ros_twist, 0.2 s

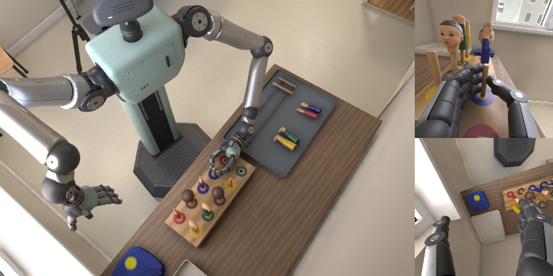R 431 -441 462, 0 0 -100, 0 100 0, 126, tips 0 -75 145, 23 74 147, 0 74 147, -23 74 147. L 452 -3 85, 22 -97 -4, -97 -22 2, 5, tips 0 13 145, 23 -9 147, 0 -10 147, -23 -10 146. Base. Camera 882 -292 1454, -37 24 -90, 64 76 -6

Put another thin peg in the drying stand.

right_twist: {linear: {x: 0.000, y: 0.000, z: 0.000}, angular: {x: 0.00, y: 0.00, z: 0.00}}
right_gripper: {position: 0.126}
right_thumb: {thumb_x: 0.000, thumb_y: 0.000, thumb_z: 0.000}
right_index: {index_x: 0.000, index_y: 0.000, index_z: 0.000}
right_middle: {middle_x: 0.000, middle_y: 0.000, middle_z: 0.000}
right_ring: {ring_x: 0.000, ring_y: 0.000, ring_z: 0.000}
left_twist: {linear: {x: 0.000, y: 0.000, z: 0.000}, angular: {x: 0.00, y: 0.00, z: 0.00}}
left_gripper: {position: 0.000}
left_thumb: {thumb_x: 0.000, thumb_y: 0.046, thumb_z: 0.019}
left_index: {index_x: 0.000, index_y: -0.021, index_z: 0.006}
left_middle: {middle_x: 0.000, middle_y: -0.024, middle_z: 0.009}
left_ring: {ring_x: 0.000, ring_y: -0.023, ring_z: 0.008}
cmd_vel: {linear: {x: 0.000, y: 0.000}, angular: {z: 0.00}}
